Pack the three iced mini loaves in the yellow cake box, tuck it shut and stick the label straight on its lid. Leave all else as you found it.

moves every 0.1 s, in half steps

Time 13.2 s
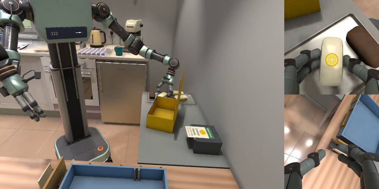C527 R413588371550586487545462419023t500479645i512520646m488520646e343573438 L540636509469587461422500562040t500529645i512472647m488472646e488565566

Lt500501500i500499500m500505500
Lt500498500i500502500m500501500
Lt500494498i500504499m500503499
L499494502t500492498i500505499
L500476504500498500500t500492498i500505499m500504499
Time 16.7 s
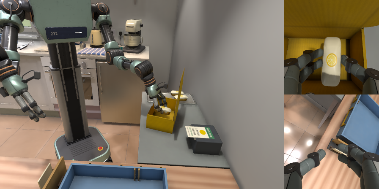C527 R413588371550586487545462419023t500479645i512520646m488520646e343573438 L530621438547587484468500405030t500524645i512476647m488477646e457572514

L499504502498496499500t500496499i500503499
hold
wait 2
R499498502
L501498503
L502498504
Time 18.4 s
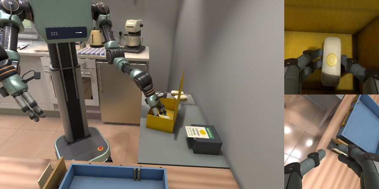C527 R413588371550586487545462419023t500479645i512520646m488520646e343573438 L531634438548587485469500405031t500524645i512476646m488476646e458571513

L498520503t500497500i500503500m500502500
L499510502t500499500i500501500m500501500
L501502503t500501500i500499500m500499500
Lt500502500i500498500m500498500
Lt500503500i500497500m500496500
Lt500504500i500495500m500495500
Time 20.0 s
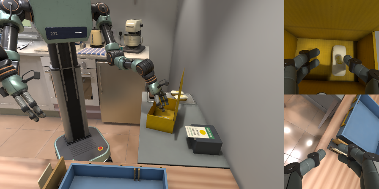C527 R412588371550586487545462419023t500479645i512520646m488520646e343573438 L533617446548586485470500405047t500533646i512468647m488468647e458575519

L533454595502496501500t500505500
L534468601
L537476605500496500500
L537484605500494500500i500499500
L535492604500494500500
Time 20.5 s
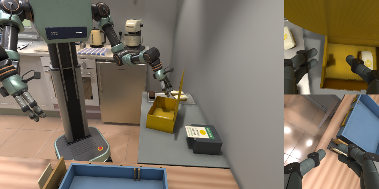C527 R413588371550586487545462419023t500479645i512520646m488520646e343573437 L542609472548587487473500404056t500537646i512464647m488464647e467580540

L537502605500494500500
L540510604500494500500
L541522598500492500500
L543532594500492500500
L544536593500492500500
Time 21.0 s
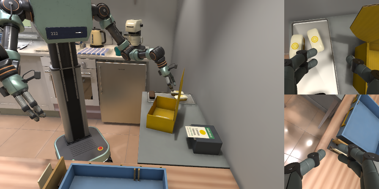C527 R413588371550586487545462419023t500479645i512520646m488520646e343573437 L553613497549587490479500402056t500537646i512464647m488464647e476576565

L545534595500492500500
L541530593500494500500
L538528591500496500500
L532524571500496500500
L522524549500496500500
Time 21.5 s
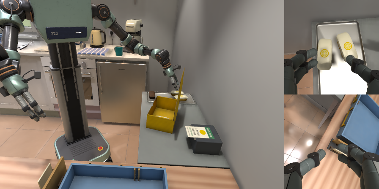C527 R413587371550586487545462419023t500479645i512520646m488520646e343573437 L564621520549587492484500401056t500537646i512464647m488464647e482567584

L510516522
L502506508
hold
hold
hold
hold
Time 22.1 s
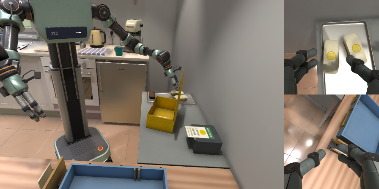C527 R413588371550586487545462419023t500479645i512520646m488520646e343573437 L565624522549587493485500401056t500537646i512464647m488464647e482566585

hold
L496496500
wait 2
L497498501
hold
L500502500
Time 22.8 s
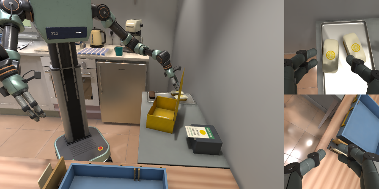C527 R413588371550586487545462419023t500479645i512520646m488520646e343573437 L565624522549587493485500401056t500537646i512464647m488464647e482566584

L502514501
L503528499
L503532499
L503530499
L503528499
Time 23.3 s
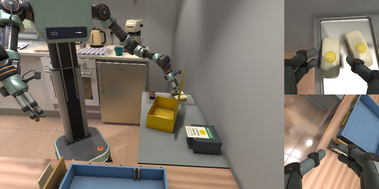C527 R413588371550586487545462419023t500479645i512520646m488520646e343573437 L566631522549587493485500401056t500537646i512464647m488464647e480569581

L502524501t500498500i500501500m500501500
L502520501t500496499i500503499m500503499
L500516500t500498500i500502500m500502500
L500510500500498500500t500495500i500505500m500505500
Lt500495500i500505500m500505500
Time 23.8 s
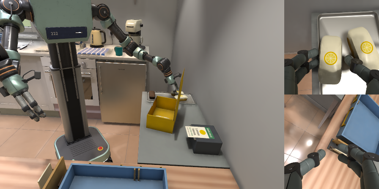C527 R413588371550586487545462419023t500479645i512520646m488520646e343573437 L567636522549587493486500401049t500533645i512467647m488467647e479572578

Li500505500m500501500
Lt500495500i500505500m500499500
Lt500495500i500505500m500499500
Li500505500
Lt500499500i500501500m500502500
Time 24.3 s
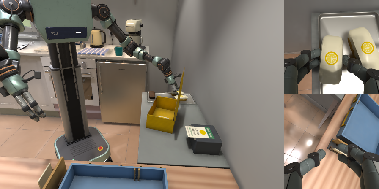C527 R413588371550586487545462419023t500479645i512520646m488520646e343573437 L567636522549587493486500401041t500528646i512472647m488467647e479572577

Lt500496499i500504499m500505499
L496490502t500494498i500505498m500506499
L493472503
L489448495t500494499i500506499
L481426481m500503500
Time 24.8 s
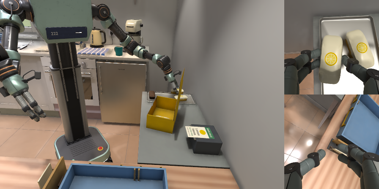C527 R413588371550586487545462419023t500479645i512520646m488520646e343573437 L566630521549587493486500401037t500526645i512473646m488472646e480570580

L470418458500502500500t500495499i500507499m500503500
L460430435500506500500t500495499i500507499m500504500
L450448420500508500500t500494499i500507499
L440464419500508500500
L430468419498510499500
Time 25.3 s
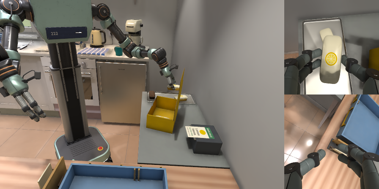C527 R413588371550586487545462419023t500479645i512520646m488520646e343573437 L554616503549587490480500402034t500525645i512474647m488473646e478573574

L425466428500512500500t500494498i500507498m500504499
L428462426500512500500
L438464417500510500500
L452470405500508500500
L470478400500506500500
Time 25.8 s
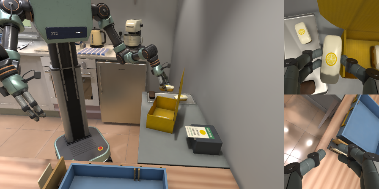C527 R413588371550586487545462419023t500479645i512520646m488520646e343573438 L539608482548587486472500404032t500524645i512475646m488474646e468582555

L479492396500504500500
L488508394498504499500
L492526401
L496546418
L498558438
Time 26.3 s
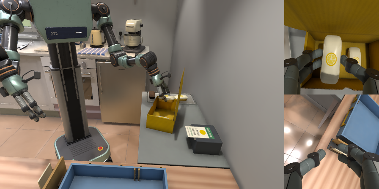C527 R413588371550586487545462419023t500479645i512520646m488520646e343573438 L536614456548587485470500405032t500524645i512475646m488475646e461579529

L499556467500500500500
L499542486
L500518500
hold
hold
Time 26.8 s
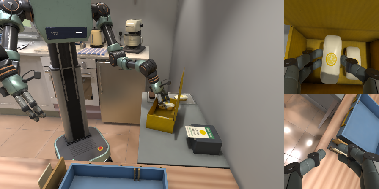C527 R413588371550586487545462419023t500479645i512520646m488520646e343573438 L537622453548587485470500405031t500524645i512475646m488475646e460578525

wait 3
L501498503
hold
L501498503
hold
hold
L499514502
L496530502
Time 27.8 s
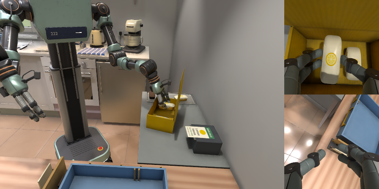C527 R413588371550586487545462419023t500479645i512520646m488520646e343573438 L537623453548587485470500405031t500524645i512476646m488475646e460578525

L496542502
L497544501
L497544498
L496538495
L493524484
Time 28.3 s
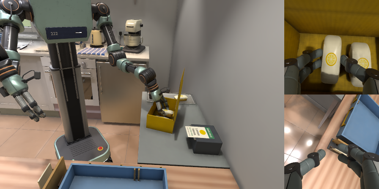C527 R413588371550586487545462419023t500479645i512520646m488520646e343573438 L536634452548587485470500405031t500524645i512476646m488475646e460578524

L490508478
L487498471
L489496472
L491500476
L493504484t500496499i500505499
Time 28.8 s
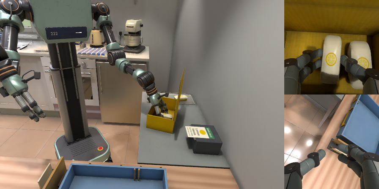C527 R413588371550586487545462419023t500479645i512520646m488520646e343573438 L534636445548587485470500405031t500524645i512476646m488475646e459574518

L496504495t500499500i500502500m500501500
L498502499t500501500i500499500m500499500
Lt500502500i500498500m500497500
Lt500504500i500497500m500496500
Lt500505500i500496500m500495500
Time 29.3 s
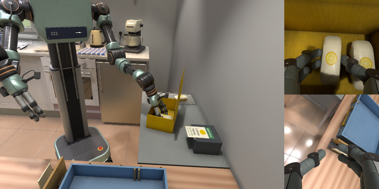C527 R412588371550586487545462419023t500479645i512520646m488520646e343573438 L534637444548587485470500405036t500526645i512473647m488473646e460573517

Lm500497500
hold
L498498503
hold
L499482502
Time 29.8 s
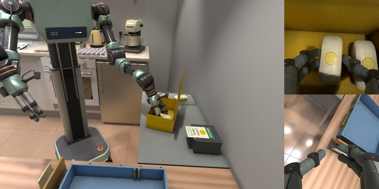C527 R413588371550586487545462419023t500479645i512520646m488520646e343573438 L534637445548587485470500405042t500530645i512470647m488470646e459574517

L499462502
L502434508500496500500t500501500
L504414517500492500500
L512408538500488500500t500502501i500499500
L517418557500484500500t500503501i500497500m500497501
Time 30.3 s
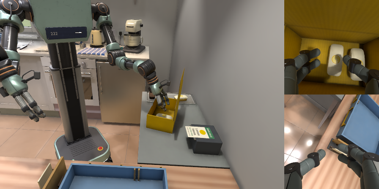C527 R412588371550586487545462419023t500479645i512520646m488520646e343573438 L535619449549587488476500403044t500531645i512470647m488470646e459575520

L524432576500482500500t500507501i500494500m500494501
L528446588500482500500t500506500i500494500
L532466597500482500500m500496500
L532480601500482500500
L532496601500482500500
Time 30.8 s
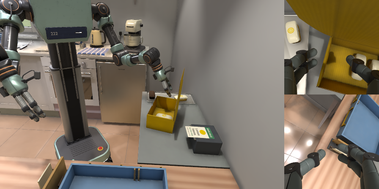C527 R413588371550586487545462419023t500479645i512520646m488520646e343573438 L542609470550586494490499401056t500537646i512464647m488464647e465579534

L533510603502482501500
L535522596502484501500
L537530593500484500500
L542538589500482500500
L547544585500482500500
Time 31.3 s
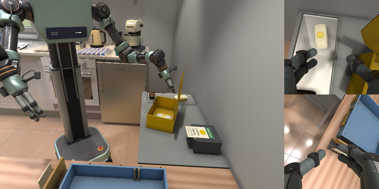C527 R413588371550586487545462419023t500479645i512520646m488520646e343573437 L553616496550587503506500400057t500538646i512464647m488464647e473579554

L557542568500482500500
L567538551501480498500
L563526524501482498500
L548514501500486500500
L526502492
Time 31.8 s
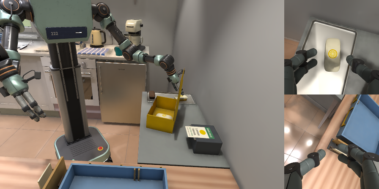C527 R413588371550586487545462419023t500479645i512520646m488520646e343573437 L568624504548587510521500402057t500538646i512464647m488464647e480574553

hold
hold
hold
hold
hold
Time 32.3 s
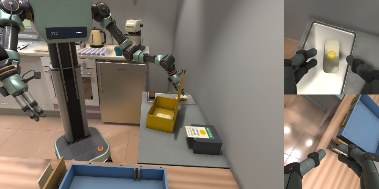C527 R413588371550586487545462419023t500479645i512520646m488520646e343573438 L568624504549587510521500402057t500538646i512464647m488464647e480573552

L502512501500498500500
L504526500
L504534500
L503532499499500497500
L502528501
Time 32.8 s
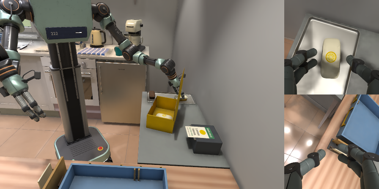C527 R413588371550586487545462419023t500479645i512520646m488520646e343573437 L569630504549587511522500402057t500538646i512464647m488464647e480573549

L502524501t500496500i500504500m500504500
L503520502t500495500i500505500m500505500
L502518501t500495500i500505500m500505500
L501512503t500495500i500505500m500505500
L499504502t500495500i500505500m500505500
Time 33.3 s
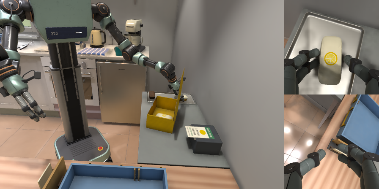C527 R413588371550586487545462419023t500479645i512520646m488520646e343573438 L570636504549586511522500402045t500532646i512469647m488469647e480573547

Lt500495500i500505500m500505500
Lt500495500i500505500m500505500
Lt500495500i500505500m500505500
Lt500500499i500500499m500502500
Lt500496499i500503499m500503499
Lt500493498i500505499m500505499
L497496501t500492498
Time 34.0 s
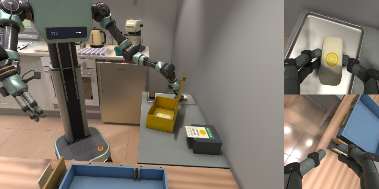C527 R413588371550586487545462419023t500479645i512520646m488520646e343573438 L570636504549586511522500402037t500527645i512473646m488473647e480573547

L494478501i500505499m500505499
L488458500500502500500i500506499m500505499
L462442500500510500500t500496499i500504499m500504499
L434442497500518500500
L414444487500522500500t500495499i500504499
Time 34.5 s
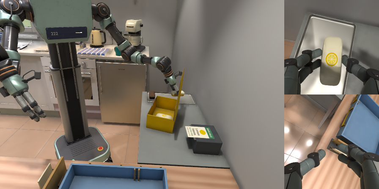C527 R413588371550586487545462419023t500479645i512520646m488520646e343573437 L561625503550586507514500401035t500526645i512474646m488475646e477576555

L410448471500522500500m500504499
L413448454500524500500t500494499i500505499
L422446440500524500500m500505499
L433444429502524501500
L445446422502524501500i500505499m500505499
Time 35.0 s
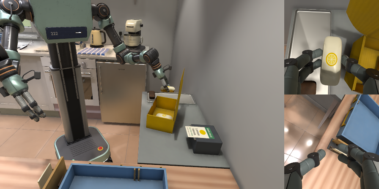C527 R413588371550586487545462419023t500479645i512520646m488520646e343573437 L542612489550586497493500400033t500525645i512475646m488475646e468582555

L460452412499524502500
L472462403499524502500
L491486400500522500500
L502508398500520500500
L508544418500516500500
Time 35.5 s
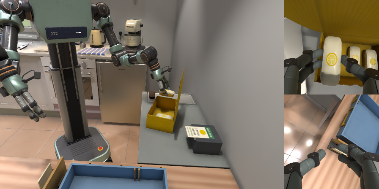C527 R413588371550586487545462419023t500479645i512520646m488520646e343573438 L538609463548587487474500404032t500525645i512476646m488476646e463580534

L511566444498510499500
L508568475498506499500
L502550492
L499530502
Lt500496499i500503499m500503499
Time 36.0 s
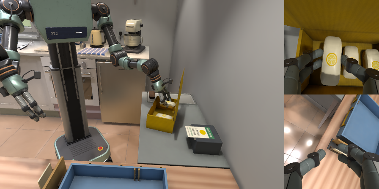C527 R413588371550586487545462419023t500479645i512520646m488520646e343573438 L539622458548587485470500405032t500525645i512476646m488476646e462579529

hold
hold
L501514503
L500532504
L500546504
L499544502
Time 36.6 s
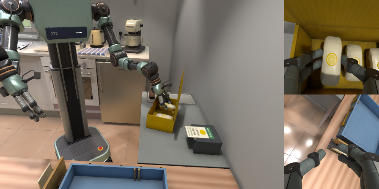C527 R413588371550586487545462419023t500479645i512520646m488520646e343573438 L540628458548587485470500405032t500525645i512476646m488476646e462579529

L499540502
L499530502
L498524503
L497518501t500497500i500502500m500502500
L497512498t500499500i500501500m500501500
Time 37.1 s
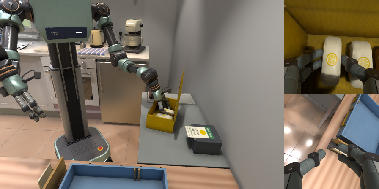C527 R413588371550586487545462419023t500479645i512520646m488520646e343573438 L539636458548587485470500405032t500525645i512476646m488476646e461579529

L498504496t500501500i500499500m500499500
L497500498t500502500i500498500m500498500
Lt500503500i500497500m500497500
Lt500504500i500496500m500495500
Lt500506500i500496500m500494500
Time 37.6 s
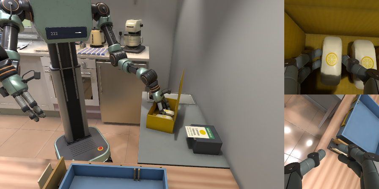C527 R413588371550586487545462419023t500479645i512520646m488520646e343573438 L539637457548587485470500405038t500528645i512473646m488474646e461579528

Lm500493501
Lt500503500i500498500m500494501
Lt500501500m500494501
L499486502
L499468502
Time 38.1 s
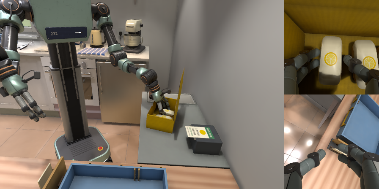C527 R413588371550586487545462419023t500479645i512520646m488520646e343573438 L539636457548587485470500405047t500532645i512470647m488467647e461579528

L495442504m500500501
L487424506t500499500i500501500m500501500
L478418512501508498500t500491500i500509500m500510500
L471420517501522494500t500489500i500510500m500513499
L471438524502532492500t500495500i500505500m500512499
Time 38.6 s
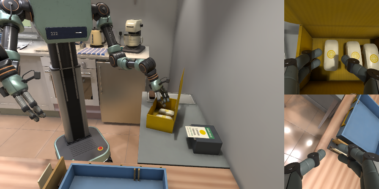C527 R413588371550586487545462419023t500479645i512520646m488520646e343573438 L535619459548586482463501407034t500526646i512475647m488473647e459581532

L474452524502536492500t500496500i500505500m500506500
L479466522502538492500i500502500m500501500
L480472521502538492500t500494498i500504499m500502499
L480472521502538492500t500498500i500501500m500502500
L480470521502538492500t500496499i500503499m500505499
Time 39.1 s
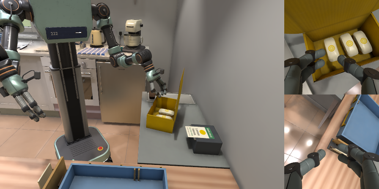C527 R413588371550586487545462419023t500479645i512520646m488520646e343573437 L529610464546583468436507424023t500520645i512480646m488479646e458585545

L481474519502532492500t500500501i500501500m500501500
L486480515501524494500t500502500i500500501
L490488508499514497500t500502501i500499501
hold
L499498502500502500500
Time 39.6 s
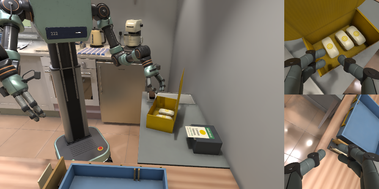C527 R413588371550586487545462419023t500479645i512520646m488520646e343573437 L526606467543581461423510437023t500521645i512480647m488481646e460585552

hold
hold
B502500504
B506498514
B512497528
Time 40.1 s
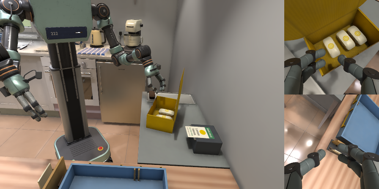C527 R415587371550586487546461420023t500479645i512520646m488520646e345573436 L528605468544581461424510436023t500521646i512480647m488481646e460585553

B518495542
B524494554
B529493565
B532493573
B534493578
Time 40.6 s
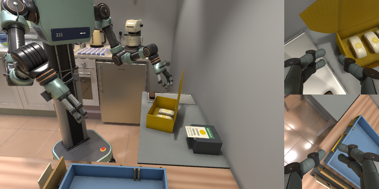C527 R453588371552586498561462431023t500479645i512520646m488520646e371573421 L544605489550581471438510422023t500521646i512480647m488481646e461585558

B534493577
B534493576
B532493574
B529493567
B525494558
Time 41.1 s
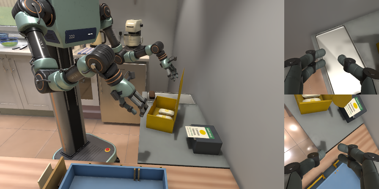C527 R502588383550586511577462449023t500479645i512520646m488520646e409573410 L559606521556581485461510409023t500521646i512480647m488481646e460585566

B520495545
B514497532
B507498518
hold
hold
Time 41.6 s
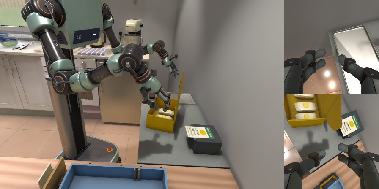C527 R520588392549586516582462457023t500479645i512520646m488520646e424573409 L562606534557581491470510405023t500521646i512480647m488481646e459585569

hold
hold
hold
hold
hold
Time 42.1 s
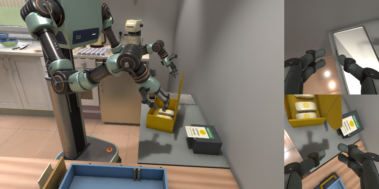C527 R519588391549586516582462457023t500479645i512520646m488520646e424573409 L562606534557581491470510405023t500521646i512480647m488481646e459585569

hold
hold
hold
R518494504500498500500 L500494493503508499500
R540490511 L500488481504516498500
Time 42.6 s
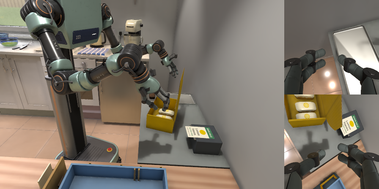C527 R520587392549586517582462457023t500479645i512520646m488520646e425572409 L562605534557581490468511406023t500521646i512480647m488481646e459585569

R566490522500496500500 L501480468504524498500
R578500529 L502476462507532497500
R563512531498498499500 L500474458509536496500
R538520530498498499500 L498474457509538494500
R511516516 L498472457509538494500
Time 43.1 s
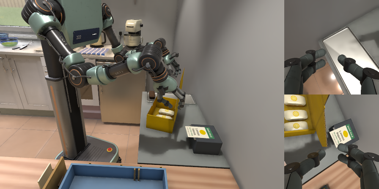C527 R535589398548586518583462459023t500479645i512520646m488520646e439567417 L562601525556581481447517417023t500521646i512480647m488481646e462585564

L499468455507538493500
R496498500 L502466454508538491500
R497498501 L505468454508538491500
L507470455507538493500
L507472455507538493500
